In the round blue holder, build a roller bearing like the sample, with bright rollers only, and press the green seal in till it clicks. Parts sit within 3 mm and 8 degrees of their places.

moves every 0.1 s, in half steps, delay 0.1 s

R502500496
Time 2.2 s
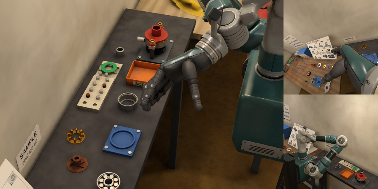C543 R521678432483542411405518526096t515488623i521606624m504606625r487607622l472604602e539654547

Rm500498500
Ri498500500m500481499r500489501l500498501
Ri496500500m500456485r500458494l502476507
Ri495500500m502444462r502436467l506446496
Rm502457456r503447447l507438468
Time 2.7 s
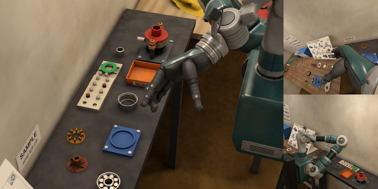C543 R521678432483542411405518526087t515488623i518605624m504574619r487580621l473591608e539654547

Ri498500500m502480467r502475452l504460454
Rm501495486l502487464
Rm500498493
Ri499499500m500500495r500500498l501501493
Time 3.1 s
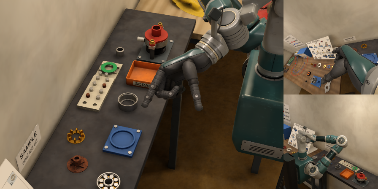C543 R522678432483542411405518526072t515488623i516605624m506543579r490540568l478539564e539654547

R494502506503498501500t500506501i499494501
R482506521507496500500t500511501i500489501
R467512545513494501500t500508501i500492501
R453516563518492503500t500506500i500494500
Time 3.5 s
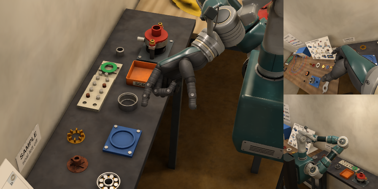C543 R519679435485545412405517525060t515496624i515597625m506543574r490540567l479539559e539656550

R447524577521492503500t500503501i500496501r500500499
R447530581520492502500t500508501i500492501m500500498r500501498l500500499
R449538584518492503500t500502500i500501500m500500501r500501500l500499500
R454542584518492503500i500502499m500500501e533554571
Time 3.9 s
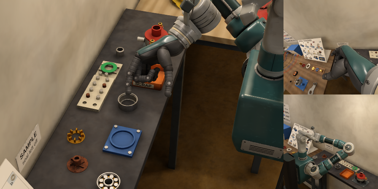C543 R508685452489557418403513521050t515502625i515590626m506544573r490540565l479540559e542666565

R457548585518492503500i500504499m500500501r500500501e538552563
R462548581518492503500
R467554583517492501500
R472558582515492502500
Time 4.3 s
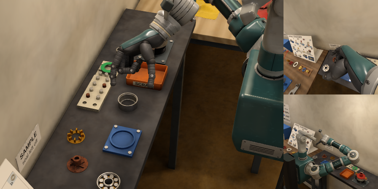C543 R499695471493566426402508517053t515501624i515593625m506543574r490540566l478539559e549677578

R476562582515494502500
R481566581517494504500
R486570578518494503500
R490572577517492501500e555542534
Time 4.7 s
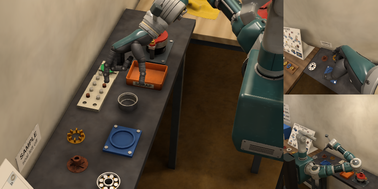C543 R494709489495574433401505513053t515501624i515593625m506543574r490540566l478539559e559689588

R495574574515492502500e559534529
R498574572515492502500e558538527
R504578569518492503500e556536524
R507580567518494503500
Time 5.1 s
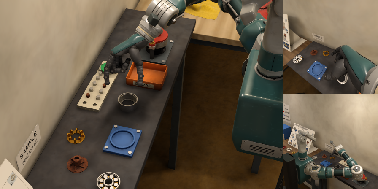C543 R493725506498582442400503508053t515501624i515593625m506543574r490540566l478539559e570697594

R511580562518494503500
R510578557518492503500
R507564545515494502500
R506546532510496501500
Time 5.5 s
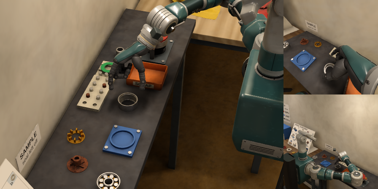C543 R495743520499588453400500502053t515501624i515593625m506543574r490540566l478539559e580704598

R502526515
R500510504
hold
hold
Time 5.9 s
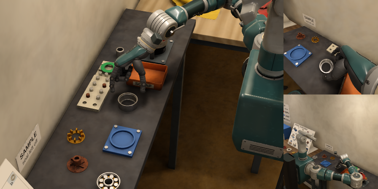C543 R495748523499590455400500501053t515501624i515593625m506543574r490540566l478539559e583706598

hold
hold
R502498496
R503498493
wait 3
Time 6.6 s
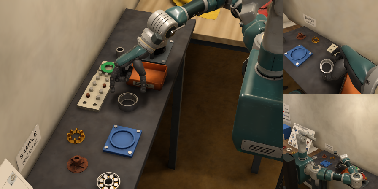C543 R496747523499590455400500501053t515501624i515593625m506543574r490540566l478539559e583706598

R501512494
R502526492
R501532490
R500530493
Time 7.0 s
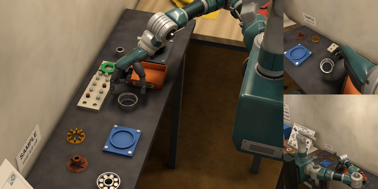C543 R496750522500590456400500501053t515501624i515593625m506543574r490540566l478539559e583707598

R501526494
R502520496
R501510497
hold
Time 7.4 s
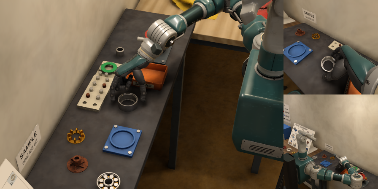C543 R496756521500590456400500501053t515501624i515593625m506543574r490540566l478539559e582709598

hold
Rt500503500i500496500
Rt500508500i500490500
Rt500501500i500497500
Rt500506500i500494500m500500499r500500499l501501499
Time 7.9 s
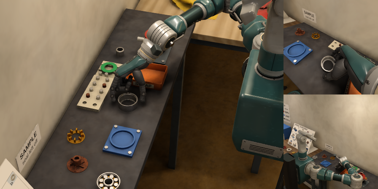C543 R495756522500590456400500501048t515503624i515589625m506543574r490540566l478539559e582709598

Rt500502500m501500500r500499500l500501500
Rt500504500i500494500m500500501r500499500
Rt500504500m500500501r500500501l500500501
Ri500499500
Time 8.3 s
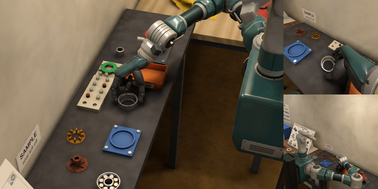C543 R495756522500590456400500501041t515508624i515583625m506543574r490540566l478539559e582709598

Rt500499500i500499500r500501500
Rt500504500i500494500m500500499r500500499l500500499
Rt500508500i501489500m500500497r500500497l501500497
Rt500512499i501487499
Ri501489499m500500497r500500497
Rt501513499i501488499m500500497r500500497l501500497
Rm500500497r500500497
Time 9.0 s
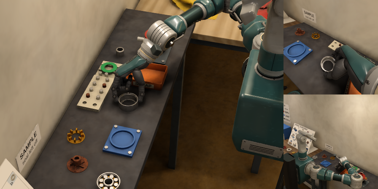C543 R495756522500590456400500501038t515509624i515581625m506544572r490540564l479539557e582709598

Rm500500497r500500497
Rm500500497r500500497l500500498
R502498496
R501486497m500500497r500501497l500500498
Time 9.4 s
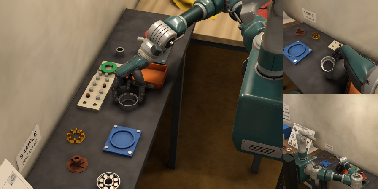C543 R495756522499590456400500501038t515509624i515581625m506544567r490540560l479539554e582709598

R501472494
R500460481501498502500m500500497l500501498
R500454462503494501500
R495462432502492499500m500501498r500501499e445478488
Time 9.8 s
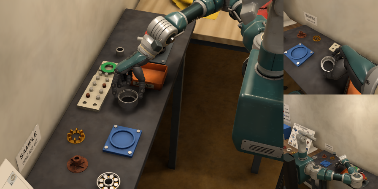C543 R495750519499590456400500500038t515509624i515581625m506544564r490541558l479540552e581708598

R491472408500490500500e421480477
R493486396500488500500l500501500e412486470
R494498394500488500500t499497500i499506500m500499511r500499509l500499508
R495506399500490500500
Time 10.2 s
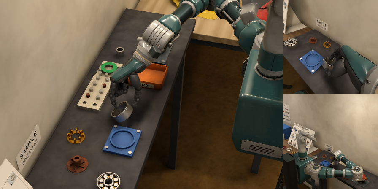C543 R494745501503590456400500493022t516520624i516570625m506545563r490541557l478541551e566704593

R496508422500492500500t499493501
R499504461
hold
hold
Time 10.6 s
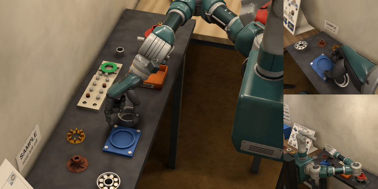C543 R493747488506590457401500488035t515513624i515581625m506543574r490540566l478539559e552704586

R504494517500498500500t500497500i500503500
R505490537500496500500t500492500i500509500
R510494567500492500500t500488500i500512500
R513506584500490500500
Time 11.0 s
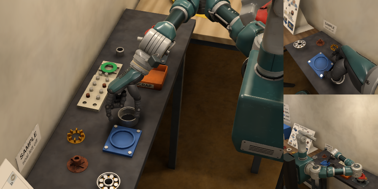C543 R493745494506590457401500486042t515508625i515586625m506543574r490540566l478539559e556704589

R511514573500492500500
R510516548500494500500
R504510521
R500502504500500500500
